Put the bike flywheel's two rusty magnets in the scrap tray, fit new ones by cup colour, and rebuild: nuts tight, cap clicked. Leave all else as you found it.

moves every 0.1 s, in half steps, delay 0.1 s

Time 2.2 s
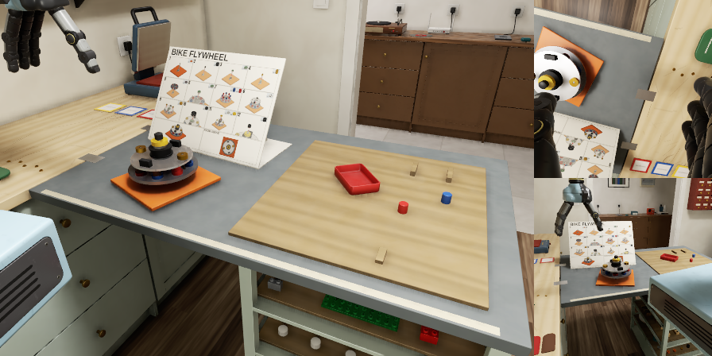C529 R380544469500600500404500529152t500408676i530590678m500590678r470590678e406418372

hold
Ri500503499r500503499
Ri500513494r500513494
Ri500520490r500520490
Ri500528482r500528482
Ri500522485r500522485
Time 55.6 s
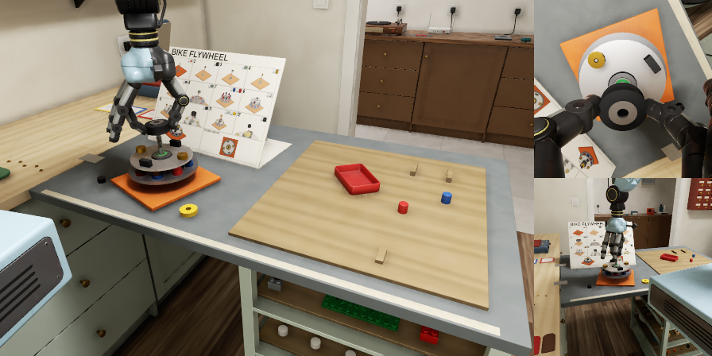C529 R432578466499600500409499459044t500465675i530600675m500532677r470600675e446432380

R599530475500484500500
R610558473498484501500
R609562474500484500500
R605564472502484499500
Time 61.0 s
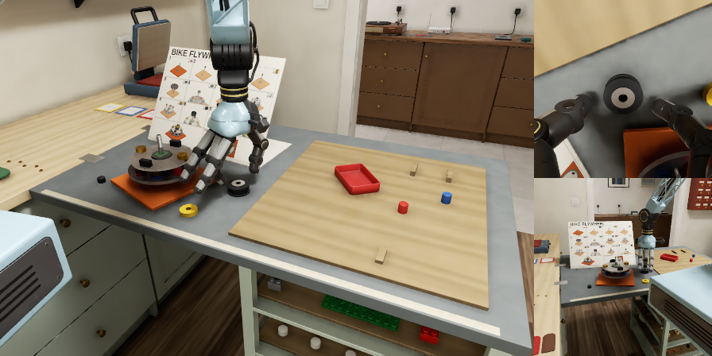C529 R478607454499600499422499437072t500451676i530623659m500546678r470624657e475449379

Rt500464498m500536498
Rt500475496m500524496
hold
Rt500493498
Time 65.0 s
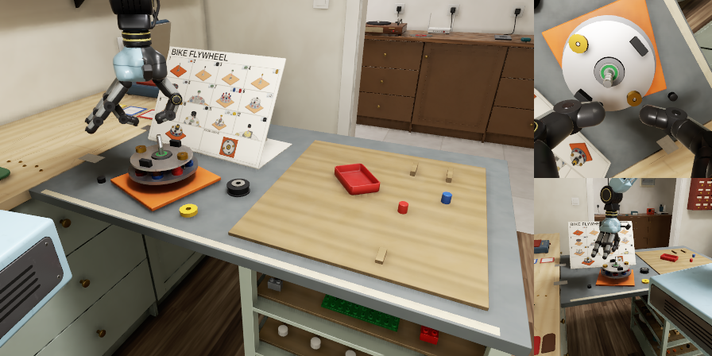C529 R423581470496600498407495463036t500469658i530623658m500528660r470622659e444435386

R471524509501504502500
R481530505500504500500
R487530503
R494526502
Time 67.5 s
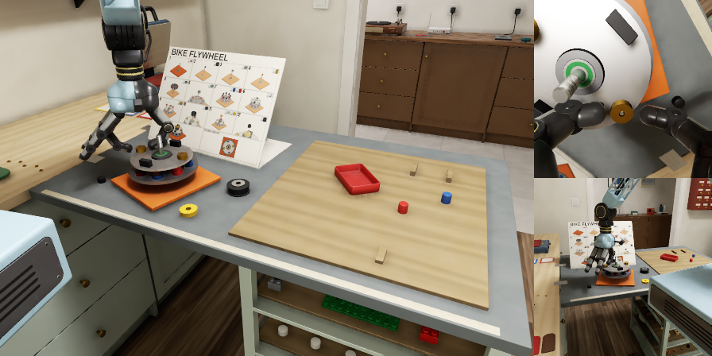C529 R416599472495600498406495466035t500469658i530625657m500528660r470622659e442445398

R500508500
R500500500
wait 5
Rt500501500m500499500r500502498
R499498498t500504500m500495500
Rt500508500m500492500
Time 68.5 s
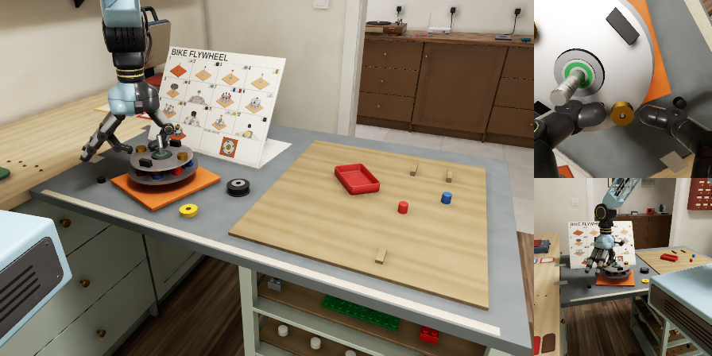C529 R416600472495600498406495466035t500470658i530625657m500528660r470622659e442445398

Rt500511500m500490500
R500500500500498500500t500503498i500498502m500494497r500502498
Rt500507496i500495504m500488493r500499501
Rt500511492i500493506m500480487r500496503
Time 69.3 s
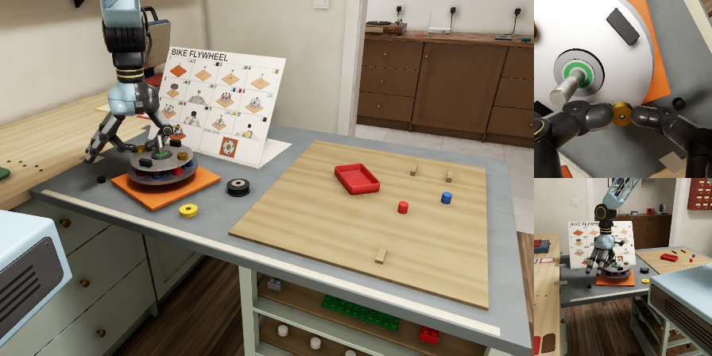C529 R416600472495600498406495465018t500478657i530617664m500518658r470615665e442445398

Ri500492505r500494504
R500500500500490500500t500515492i500493504r500495503
R500500500500470500500i500497502r500494503
R500500500500454500500i500495503r500496502
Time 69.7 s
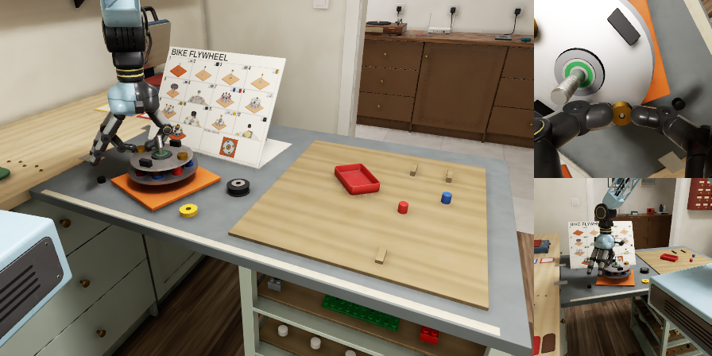C529 R416600472495600498407495462017t500478657i530606671m500518659r470607671e442445398

R500500500500448500500i500495503r500496502
R501500502500448500500i500497501r500495502
R501500502500448500500i500499500
R500500500500448500500i500498501r500495502
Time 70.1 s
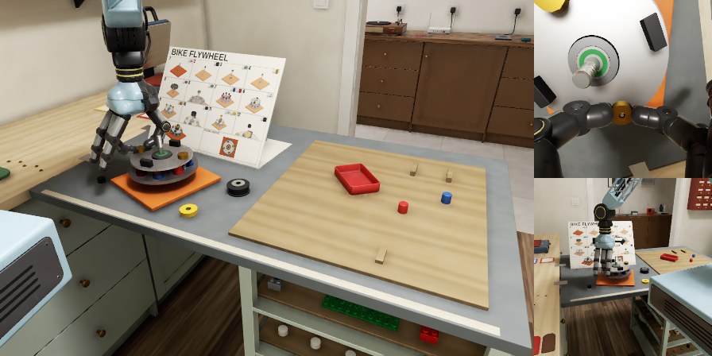C529 R416600472496600496427495432017t500478657i530601674m500518659r470601673e447448398

R500500500500448500500i500496502r500496502
R500500500500448500500
R500500500500448500500
R500500500500460500500i500498501
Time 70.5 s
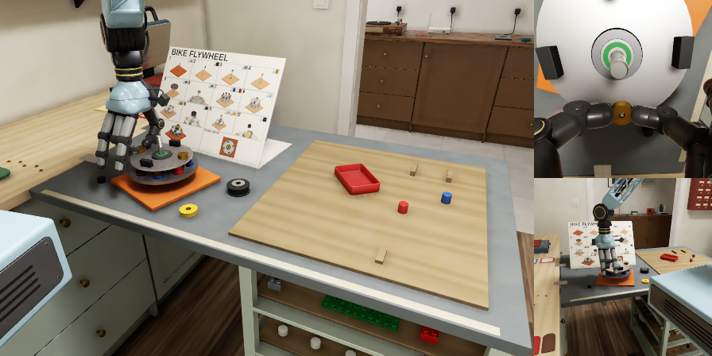C529 R416600472498600495458495409017t500478657i530599675m500518659r470596676e452451398

R500500500500482500500
R500500500500496500500
hold
hold
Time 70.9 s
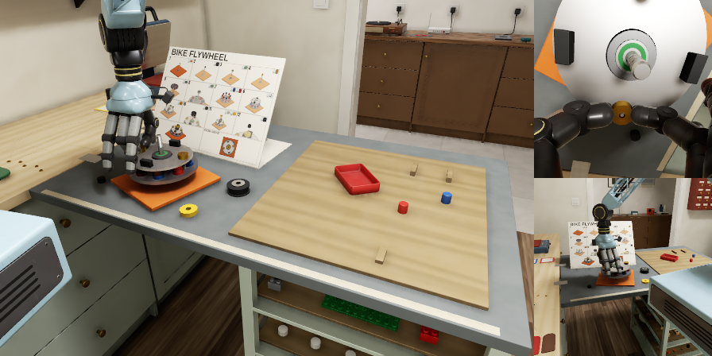C529 R417600472499600495476495403017t500478657i530597676m500518659r470595676e454452398

Rt500508496m500487494
R500498500t500499500m500499500
Rm500500501
R500500500500498500500t500499500m500500499
R500500500m500500499
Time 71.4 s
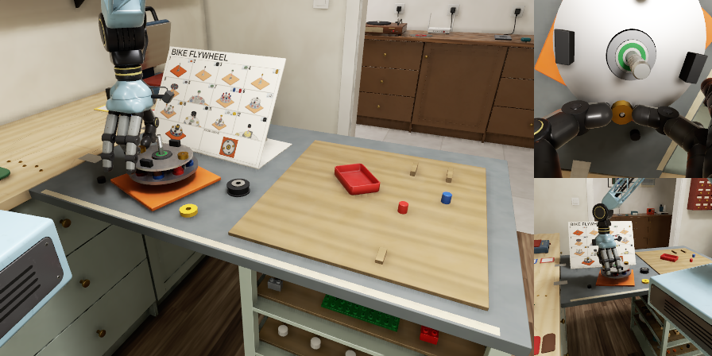C529 R417600472499600495476495403021t500476657i530597676m500520660r470595676e454452398

Rt500499499m500500499
R499500498500508500500t500495500i500502499m500504500r500502499
R499500498500518500500t500494500i500514492m500506500r500516492
R500498500500520500500t500494500i500517490m500506500r500522487
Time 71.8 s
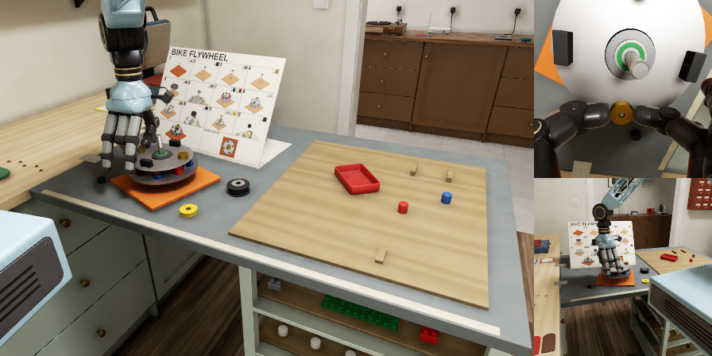C529 R416600472499600495472495404025t500474657i530598675m500522660r470596676e454452398

R498498501500518500500t500498500i500516490m500503500r500521486
R487498506t500500501i500514490r500515489
R475500511i500512491r500510492
R477500516500500500500t500501501r500506495
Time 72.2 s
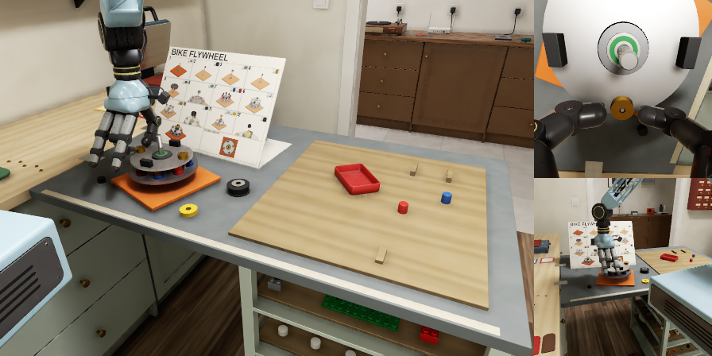C529 R414599473498600495462495407033t500471657i530618663m500526660r470620661e452451399

R494500518i500504496r500503497
R541500512t500501500i500503497
R578500497i500504496
R555500469i500503497m500498500
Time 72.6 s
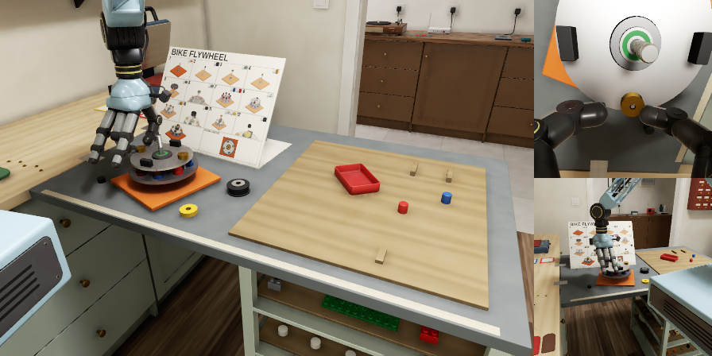C529 R417599475498600495462494408035t500471658i530621660m500530660r470624657e452453400

R502500449m500495499
R438500460m500498500
R413498489i500503497
R443500529
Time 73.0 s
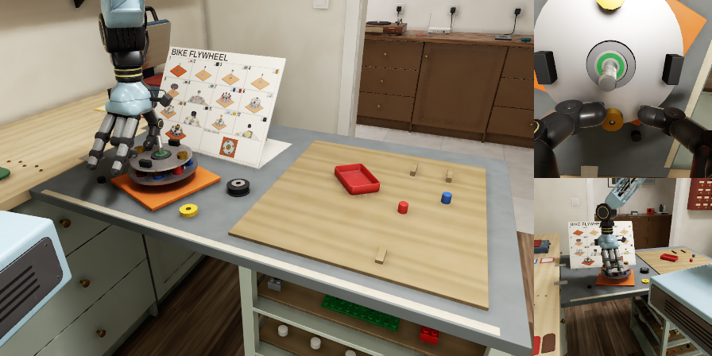C529 R416599468498600496462495408035t500468659i530620661m500526660r470624657e453449396

R494504546t500506498i500503497
R561500538t500504499i500503497
R590500508i500503497
R555500469t500501500i500507494
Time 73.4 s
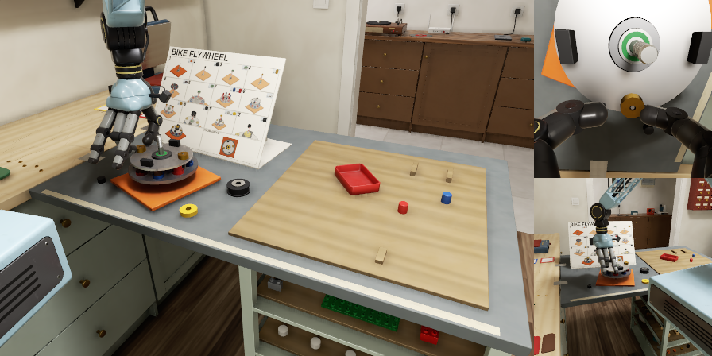C529 R418599475498600494462494408035t500472658i530618663m500530661r470624657e452453400

R499500449
R438500460
R413498492
R442500530i500501499
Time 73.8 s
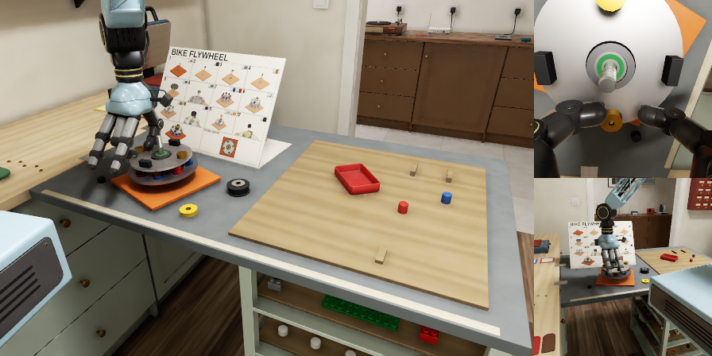C529 R416599468498600496462495408035t500468659i530624657m500526660r470624657e453449396

R494504546
R559500536
R587500508
R554498471
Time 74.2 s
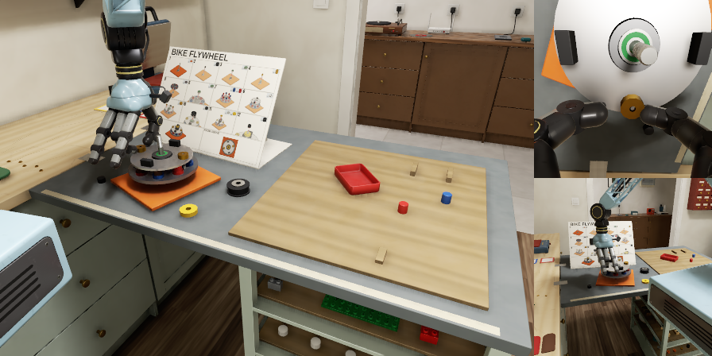C529 R418600475498600494462494408035t500472658i530625657m500530661r470624657e452453400

R499498449
R440500462
R413500492
R442500530
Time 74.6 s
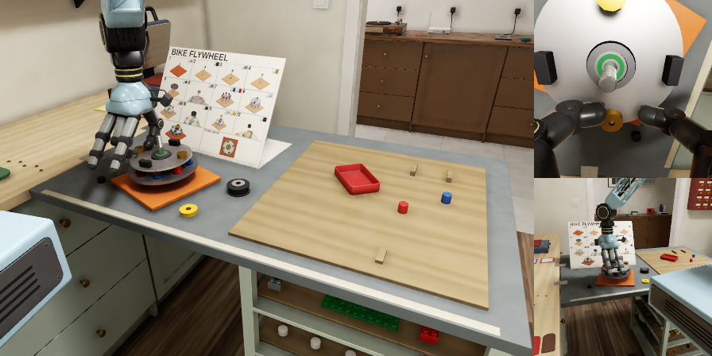C529 R416599468498600496462495408034t500469659i530625657m500526660r470624657e453449396

R493502545
R559500536
R589502509
R554500471
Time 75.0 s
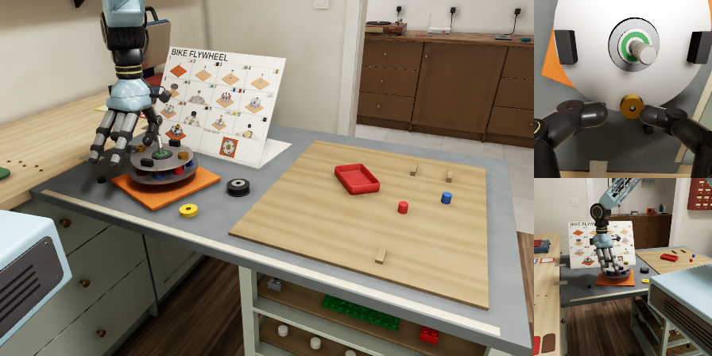C529 R418600475498600494462494408035t500472658i530625657m500530661r470624657e452452400

R499498449
R438498460
R413500492
R442500530
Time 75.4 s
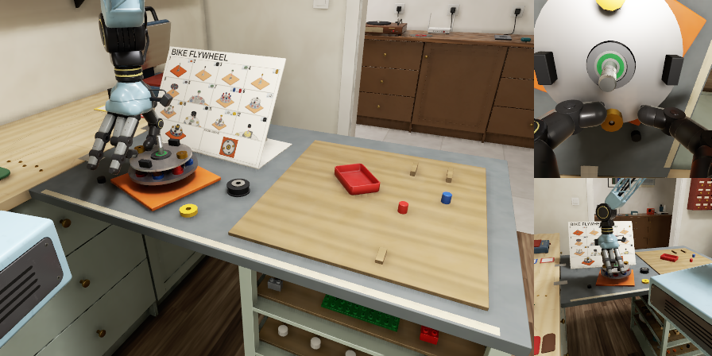C529 R416599468498600496462495408035t500468659i530625657m500526660r470624657e453449396

R494502546
R559500536
R589502507
R554500471
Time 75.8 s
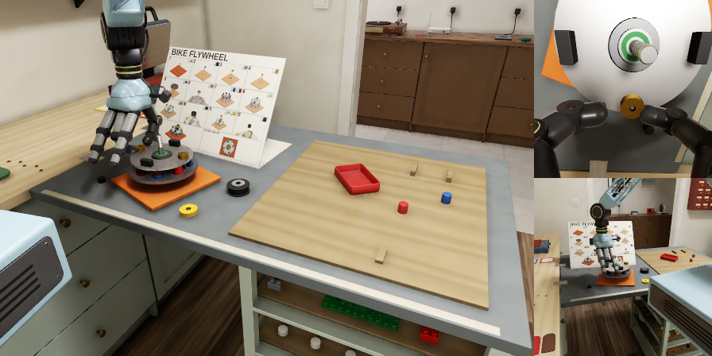C529 R418600475498600494462494408035t500472658i530625657m500530661r470624657e452452400

R499498449
R440498462
R413500492
R442500530t500502499
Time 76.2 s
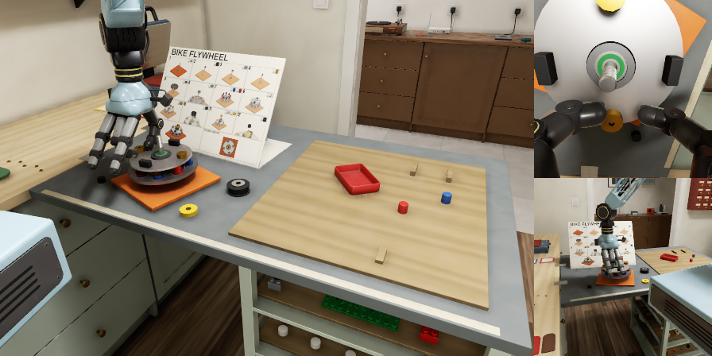C529 R416599468498600496462495408034t500468659i530625657m500526660r470624657e453449396

R493502545
R559500536
R589502509
R554500471
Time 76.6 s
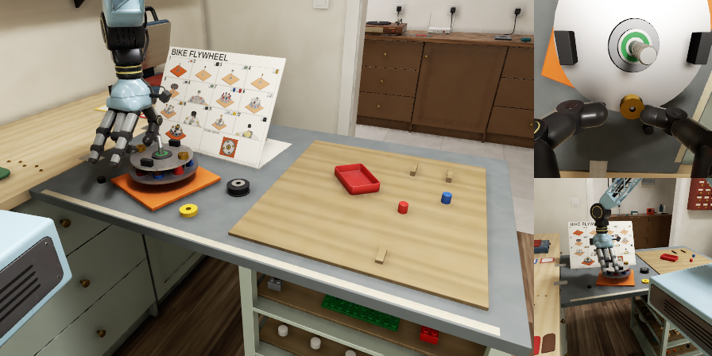C529 R418600475498600494462494408035t500472658i530625657m500530661r470624657e451452400

R499498449
R438498460
R413500492
R442500530
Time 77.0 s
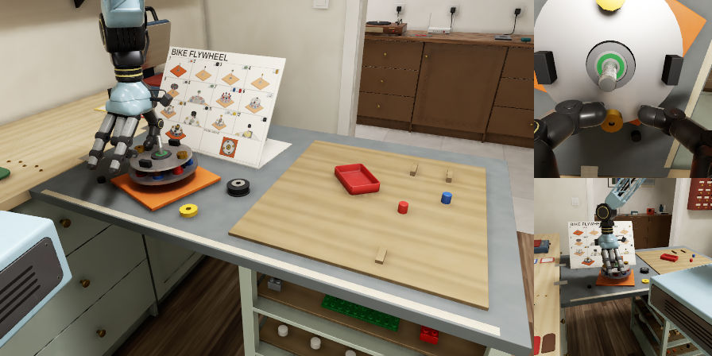C529 R416599468498600496462495408035t500468659i530625657m500526660r470624657e453449396

R494502546
R559500536t500504499
R589502507t500501500
R554500471
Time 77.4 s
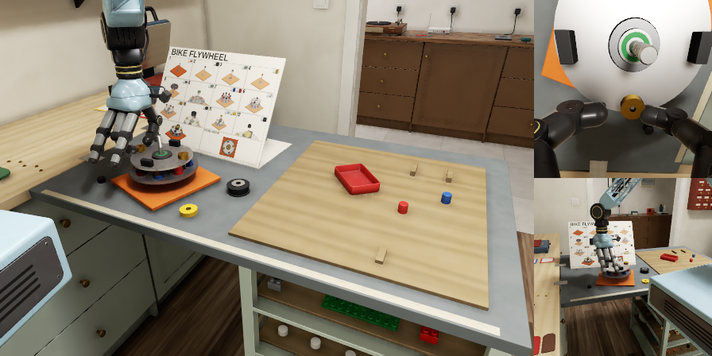C529 R418600475498600494462494408035t500472658i530625657m500530661r470624657e451452400

R499498449
R440498462
R413498492
R442500530
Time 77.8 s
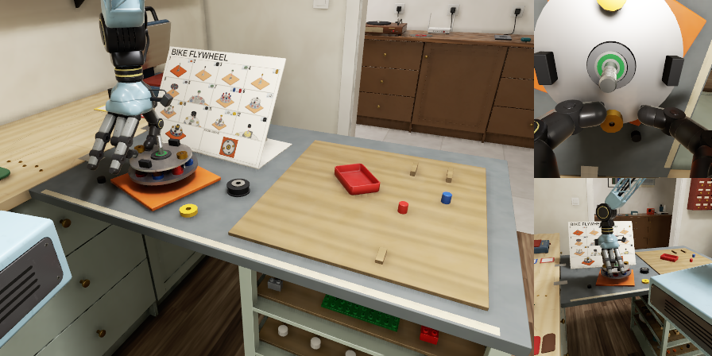C529 R416599468498600496462495408035t500468659i530625657m500526660r470624657e453449396

R494504546t500506498
R559500536
R591500513t500501500
R565498500
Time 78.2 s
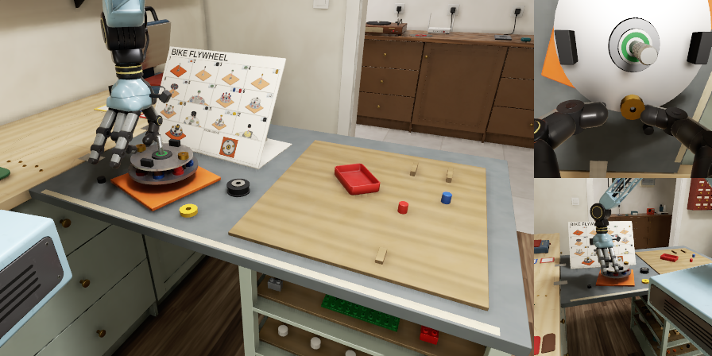C529 R418599475498600494462494408035t500472658i530625657m500530661r470624657e451452400

R527500501m500495498
hold
hold
R490498469
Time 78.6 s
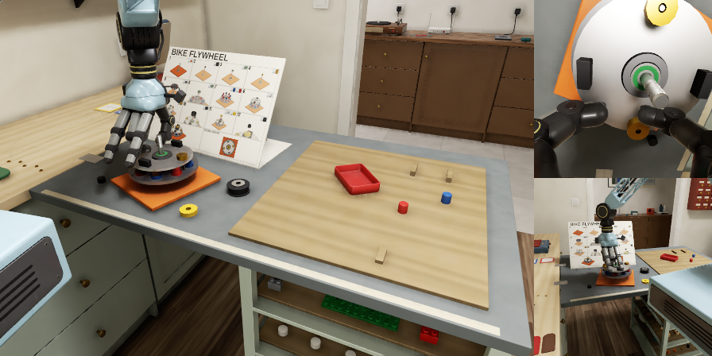C529 R424599475498600495462494407031t500472658i530625657m500526660r470624657e456453398

R471500446
R434498459
R414500491
R445500531t500502499
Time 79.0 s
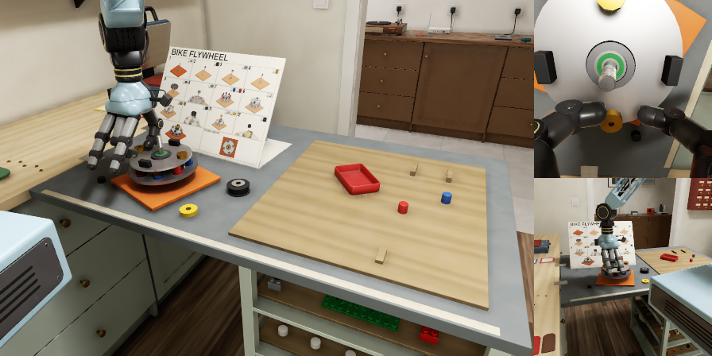C529 R416599468498600496462495408035t500468659i530625657m500526660r470624657e452448396

R494502546t500506498
R561500538
R589502509
R554498471m500498500
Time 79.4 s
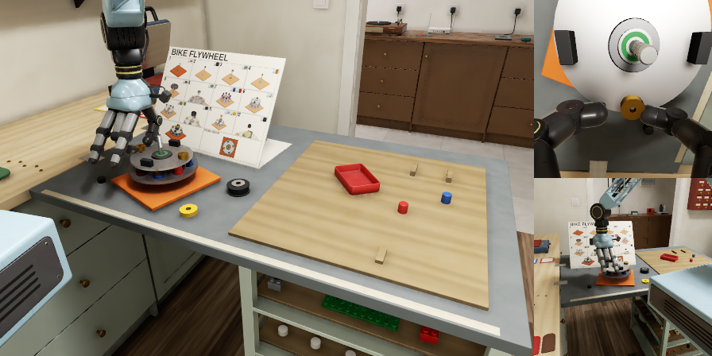C529 R418600475498600494462494408035t500472658i530625657m500530661r470624657e451452400

R499498449m500495499
R440500462m500499500
R413500492
R443500529500500500500
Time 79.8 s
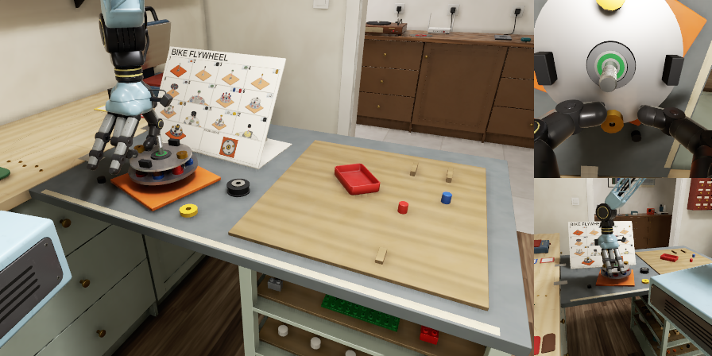C529 R416599468498600496462495408034t500469659i530625657m500526660r470624657e452449396

R494502546
R559500536
R587502508t500501500
R555498472
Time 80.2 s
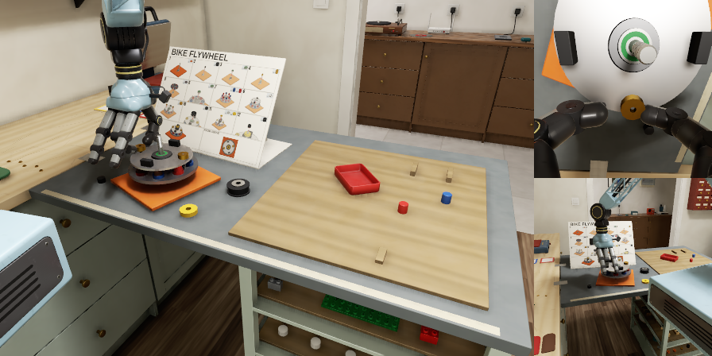C529 R418600475498600495462495408035t500472658i530625657m500530661r470624657e451452400

R499498449m500495498
R438500460m500498499
R414500491
R443500529
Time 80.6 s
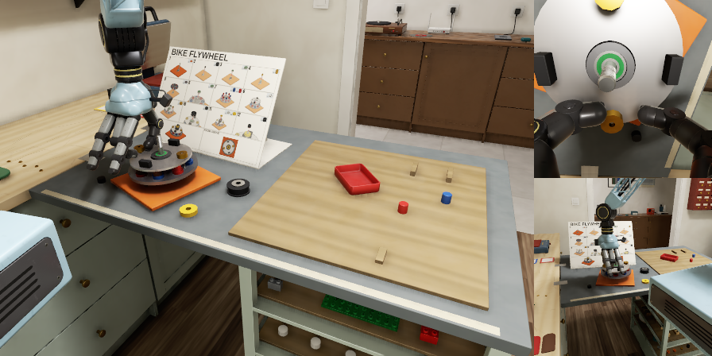C529 R416599468498600496462496408034t500468659i530625657m500526660r470624657e452448396

R494504546t500506498
R558500538
R587500508t500501499
R557498471
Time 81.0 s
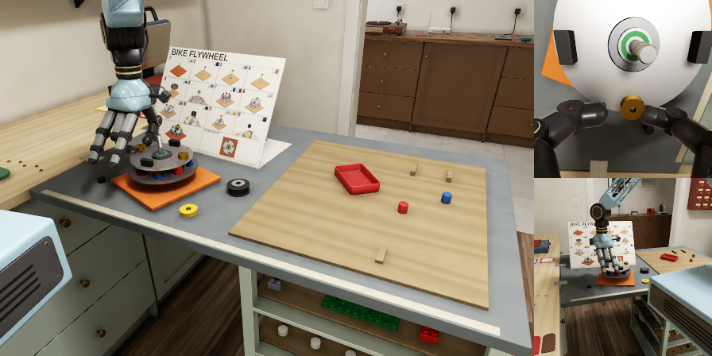C529 R418600475498600495462494408035t500472658i530625657m500530661r470624657e451452400

R499498449
R438500460
R413500492
R443500529t500502500
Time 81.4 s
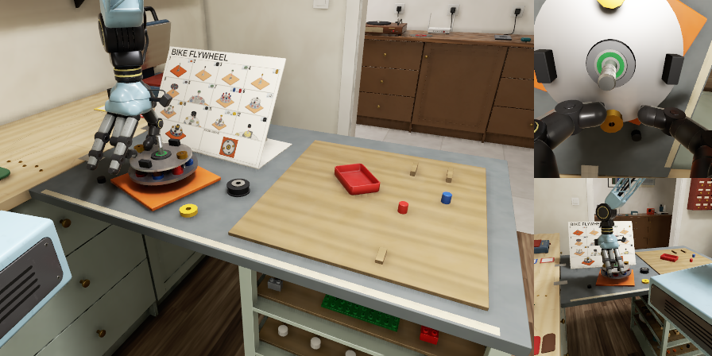C529 R415599468498600496462496408035t500468658i530625657m500526660r470624657e452448396

R496502545t500506499
R561500538
R589502509t500501500
R554500471
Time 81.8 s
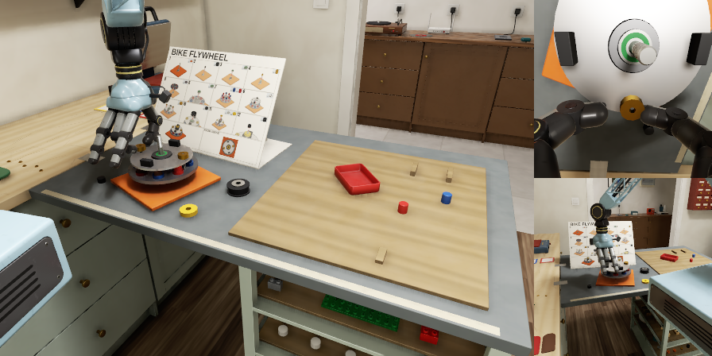C529 R418600475498600495462494408034t500472658i530625657m500530661r470624657e451452400

R497500450
R438498460
R413498489
R444500521
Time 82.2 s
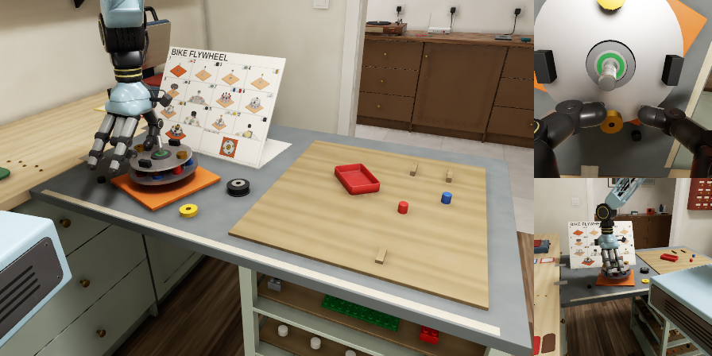C529 R416599468498600496462496408035t500468659i530625657m500526660r470624657e452448396

R492504530t500506498
R532500520t500505498
R538500499500502500500t500502499
R522500492500516500500
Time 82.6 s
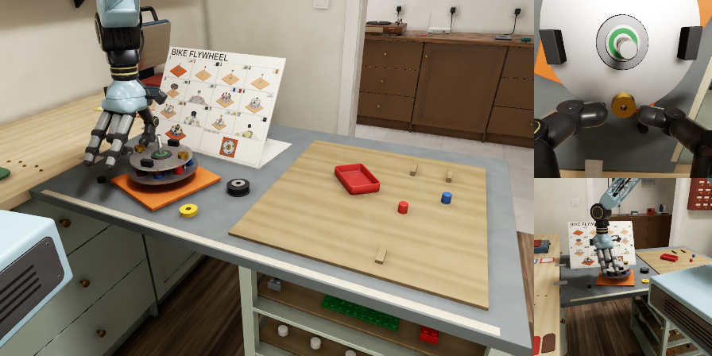C529 R415599473498600495462495408031t500472658i530625657m500526660r470624657e450451399

R506498498500530500500
R500500500500536500500t500499500
R497500500500534500500
R500498500500520500500
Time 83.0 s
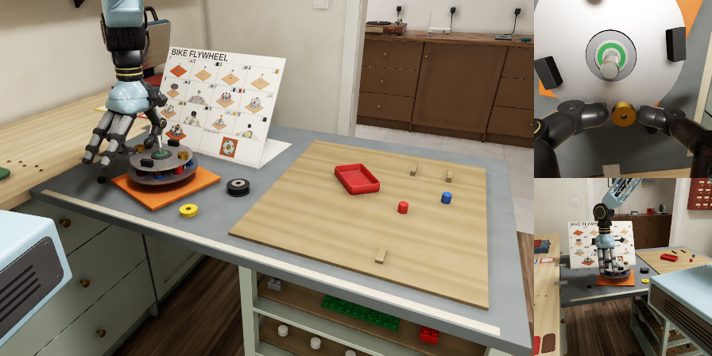C529 R416600472497600496443495418031t500472658i530625657m500526660r470624657e449449398

hold
hold
R499500498500500500500
hold
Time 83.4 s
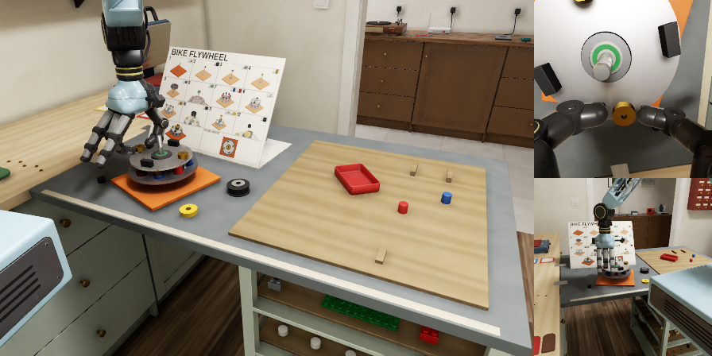C529 R416599472497600496438495421031t500472658i530625657m500526660r470624657e448448398

R500500500500502500500t500502500m500498500
R500500497500516500500t500505500m500495500
R498502494500526500500
R496502495500520500500m500495500
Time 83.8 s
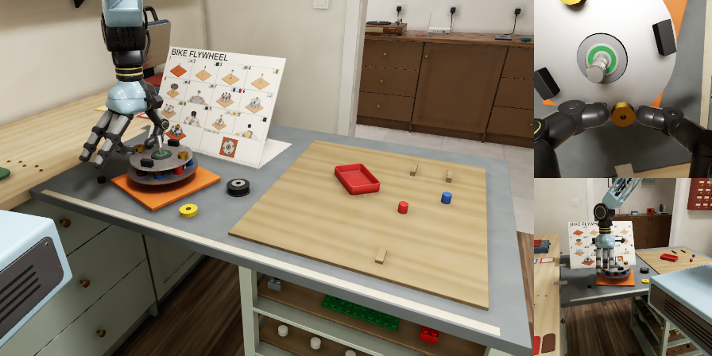C529 R416599471496600496432495427026t500474658i530625657m500523660r470624657e448448398

R499500498t500498500m500495500
R500500500500500500500m500495500
Rt500501499i500498501m500496498r500498502
Rt500506497i500495505m500493495r500494505
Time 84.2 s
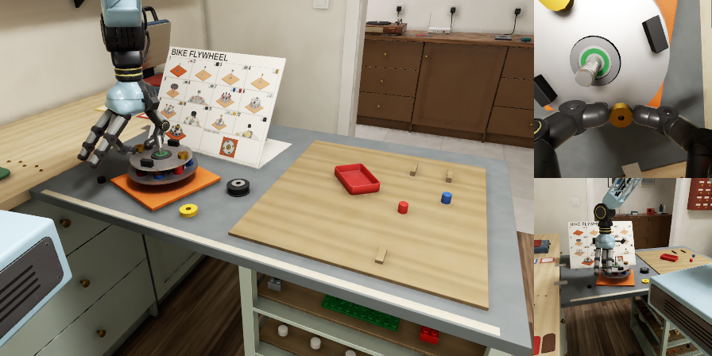C529 R416599471496600496428495431023t500473658i530625657m500519660r470624657e447447398

R500500500t500509496i500493506m500489493r500493506
R500500500500498500500i500492506m500490495r500492506
R500498500500486500500t500509497i500492506m500489495r500492506
R500498500500472500500i500492506r500492506
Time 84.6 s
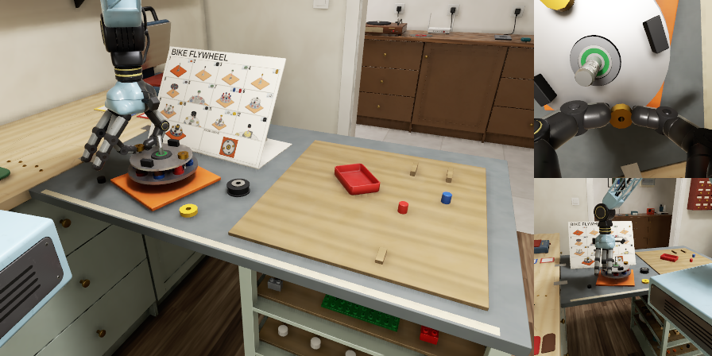C529 R416600471496600496429495429020t500475657i530616664m500518659r470617663e447447398

R500500500500464500500i500492505r500492505
R499500498500462500500i500492505m500488495r500492505
R499498498500464500500i500492505r500492505
R499496498500464500500i500492505r500492505
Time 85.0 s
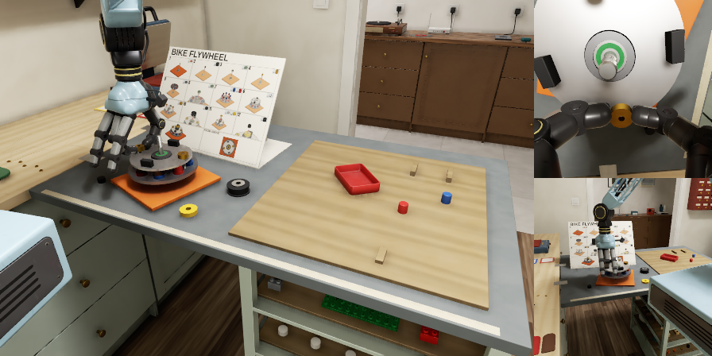C529 R416599471498600495451495413019t500476657i530607670m500518659r470607670e450449398

R499496498500466500500i500492505r500492505
R499494498500472500500i500494503r500493504
R499492498500480500500
R500490500500488500500
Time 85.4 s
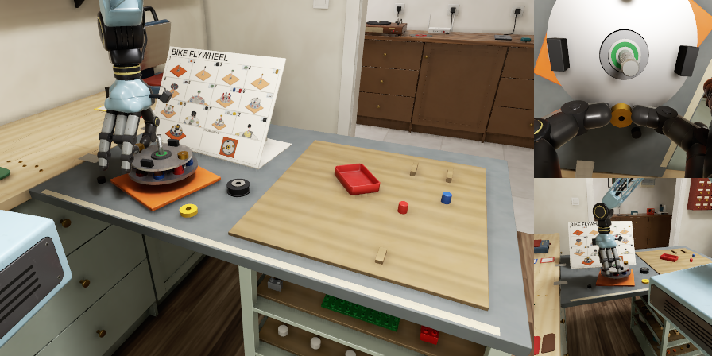C529 R416598471499600495472495404019t500476657i530599675m500518660r470598675e452450398

R500488500i500497501
R499488498
hold
hold
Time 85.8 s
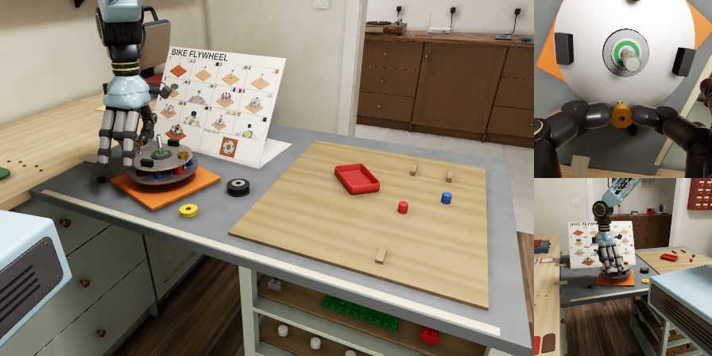C529 R416596471499600495475495403019t500476657i530596676m500518660r470597676e453449397

hold
R475486505498504501500e496500501
R447476508497510503500e481498508
R414482512494516502500e459504526
R395502515493518501500e447516542
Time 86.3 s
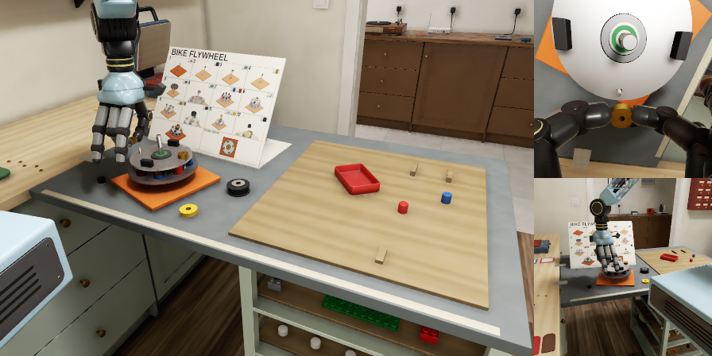C529 R411594472498600494472494404019t500476657i530595676m500518660r470597676e451449397

R391530516491520502500
R395554515493520504500
R405570514494518502500
R417574512495514504500
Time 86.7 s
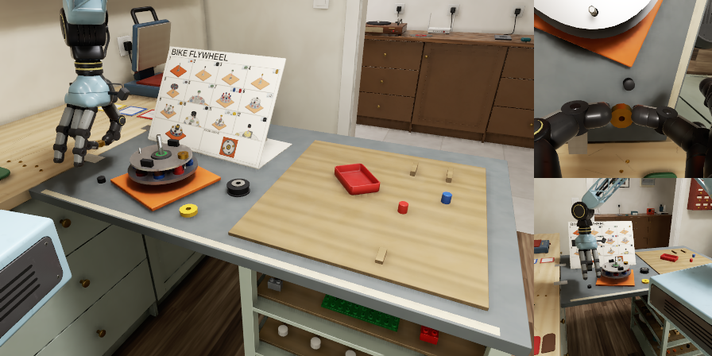C529 R388599475495599488458487410019t500476657i530595676m500518660r470597676e439456408

R447570508498510504500
R477558504
R494532499
R500510500
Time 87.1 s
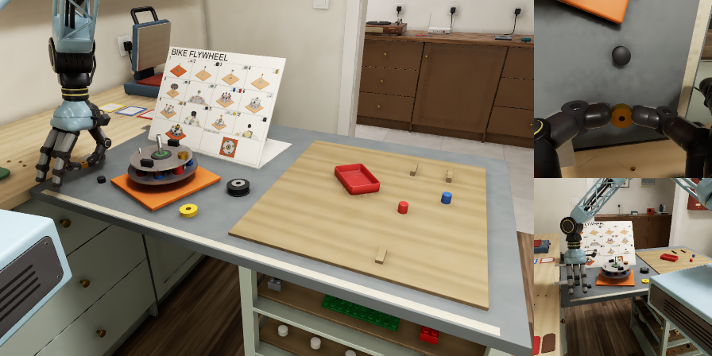C529 R375614477492599486452484414019t500476657i530595676m500518660r470597676e432467418

hold
R502498499500500500500
hold
R500500500
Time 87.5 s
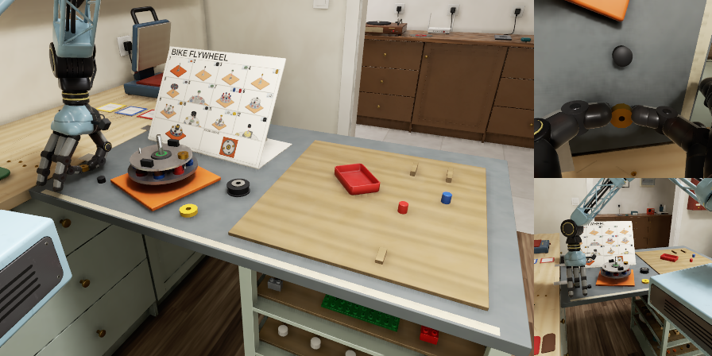C529 R375616477492599487452484414019t500476657i530595676m500518660r470597676e432468418

hold
R501502502
R500506500
R500508500
R500508500
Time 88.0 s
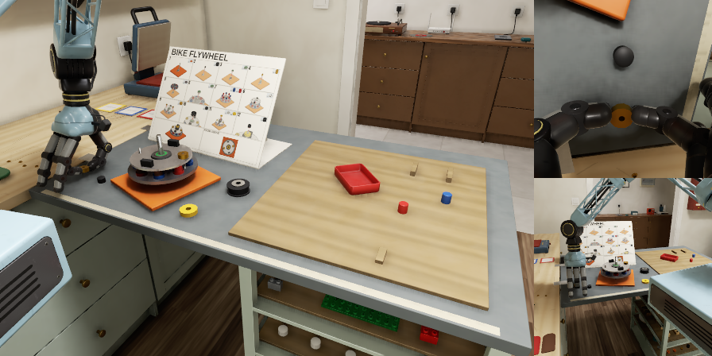C529 R375617477492599486452484414019t500476657i530595676m500518660r470597676e432469419

R500508500
R500510500
R500510500
R499508498
